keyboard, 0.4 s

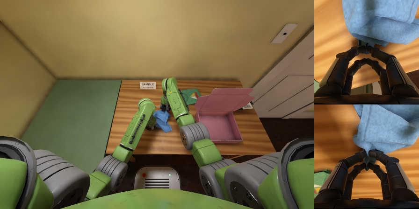R 70 751 449, 0 100 0, -100 0 7, 0, tips 18 -4 147, 18 11 146, -18 8 148, -18 -7 148. L -53 755 308, 0 100 0, 89 0 -46, 0, tips 19 7 148, 18 -9 148, -18 -5 147, -18 4 147. Base. Head 0 57. Camera 798, 0 84 54, 100 0 0

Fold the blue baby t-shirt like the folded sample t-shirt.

R> d8 r38 s2 e10 L> a15 r36 w2 e8
